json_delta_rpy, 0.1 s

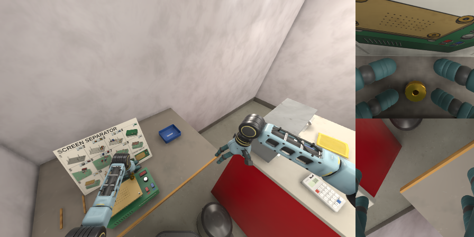R 418 -258 255, 0 0 -100, 0 100 0, 112, tips 19 -66 131, 19 66 131, -19 66 131, -19 -66 131. L 457 301 5, 14 10 -98, 58 -81 0, 33, tips 19 25 109, 19 -25 109, -19 -25 109, -19 25 110. Base. Head 0 43. Camera 136 -1 776, 73 0 -68, 0 -100 0

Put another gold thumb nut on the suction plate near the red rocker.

{"left": {"position": {"x": 1.1, "y": -1.1, "z": -2.0}}}
